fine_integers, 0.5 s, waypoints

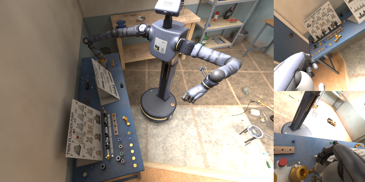R 396 -603 965, 0 1 -100, -28 96 1, 31, tips 15 24 125, 24 70 125, 7 70 125, -10 40 66, -21 39 59. L 419 460 1154, 0 0 -100, -88 48 0, 23, tips 17 -21 106, 16 -73 108, 6 -44 74, -10 -40 66, -21 -39 60. Base. Camera 998 563 1860, -45 -45 -77, -68 73 -4
39610,-60325,96481,-4512,31047,116,3095,1471,2381,12463,2388,6959,12506,673,6994,12513,-984,4017,6610,-2148,3911,5920,41923,46012,115360,-16071,26978,-53,2285,1680,-2062,10630,1643,-7321,10789,636,-4372,7376,-978,-4037,6602,-2114,-3877,5986,0,0,0

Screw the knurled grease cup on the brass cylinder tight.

39487,-60313,96402,-4489,31090,81,1800,1478,2832,12372,2392,6732,12514,674,6738,12522,-984,4015,6590,-2122,3884,5881,41915,45993,115314,-16069,26979,-55,2389,1609,-2004,10720,1635,-7272,10758,638,-4372,7385,-981,-4044,6573,-2093,-3869,5987,-9,-10,13
